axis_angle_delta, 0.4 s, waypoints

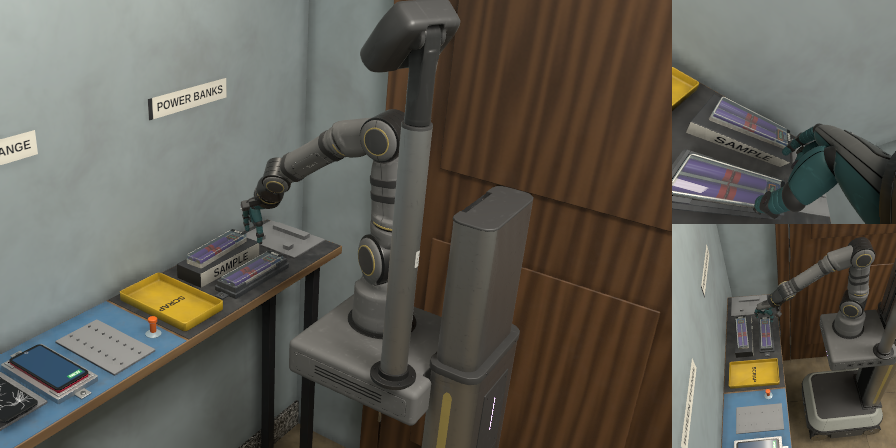R 449 -32 126, 0 0 -100, 90 -44 1, 40, tips 13 3 105, 13 75 105, 5 36 62. Base. Camera -626 1266 953, 49 -76 -43, -83 -56 5

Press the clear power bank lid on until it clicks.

position: 0.0 0.0 0.9; rotation: 0.30 0.91 0.28 0.1; gripper: 4.1; thumb: 0.0 -0.1 0.0; index: 0.0 0.0 0.0; middle: 0.0 0.1 0.0
base: 0.0 0.0 0.0
